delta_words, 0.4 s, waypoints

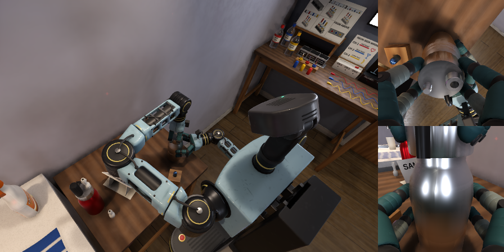R 33 858 560, -95 8 -29, -29 0 96, 66, tips 19 -41 131, 19 42 131, -19 42 131, -19 -42 131. L 30 773 559, 0 100 0, 19 0 98, 41, tips 19 29 130, 19 -29 130, -19 -29 131, -19 30 131. Base. Camera 951, 9 77 63, 99 -11 0

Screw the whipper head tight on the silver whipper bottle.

R down 2 tipaway 0 close 15t499526496i501461490m501460490r501538491 L right 0 cw 4 close 15t499478493i500533487m500533487r500465486 B500500500
